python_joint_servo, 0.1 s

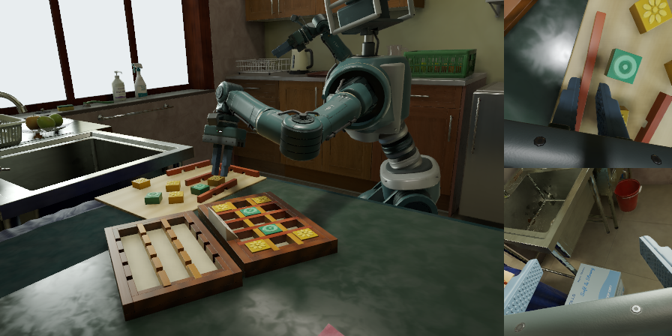R joints 91 84 -38 128 -91 83 43, 401 -318 351, 84 16 -51, 12 -99 -11, 110. L joints 58 73 -49 120 -110 110 112, 391 395 67, 9 29 -95, 96 -28 1, 20. Torso joints 247. Base. Camera -10 1340 391, 30 -91 -30, -95 -30 -4
right.servo_j([1.586, 1.459, -0.657, 2.233, -1.582, 1.448, 0.751])
right.gripper.move(0.110)
left.servo_j([1.007, 1.277, -0.851, 2.098, -1.917, 1.923, 1.959])
left.gripper.move(0.020)
torso.move(0.247)
base.move(0.000, 0.000, 0.000)

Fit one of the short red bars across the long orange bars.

right.servo_j([1.585, 1.460, -0.657, 2.233, -1.582, 1.447, 0.750])
left.servo_j([0.962, 1.296, -0.871, 2.090, -1.957, 1.863, 1.947])
